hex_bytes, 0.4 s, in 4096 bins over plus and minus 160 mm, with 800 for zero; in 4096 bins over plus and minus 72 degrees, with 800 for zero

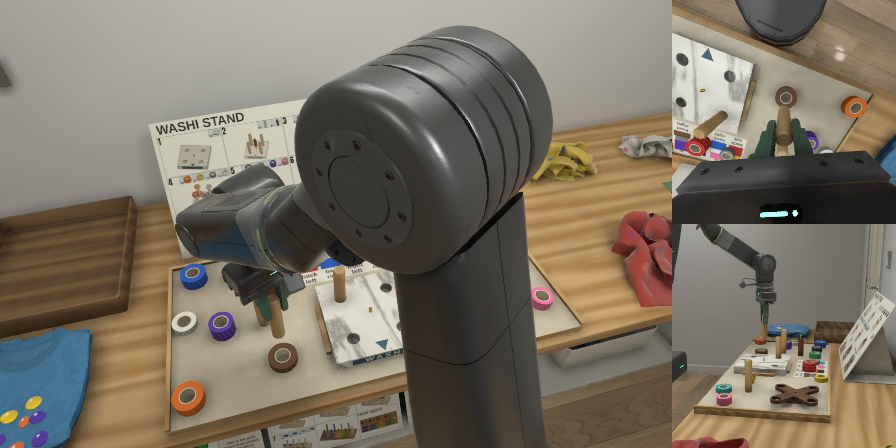R -120 587 440, -1 100 0, -77 -1 -63, 21. Base. Camera 741, -2 68 73, 100 3 0

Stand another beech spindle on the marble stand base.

ABC3DD878800800800E57800800800
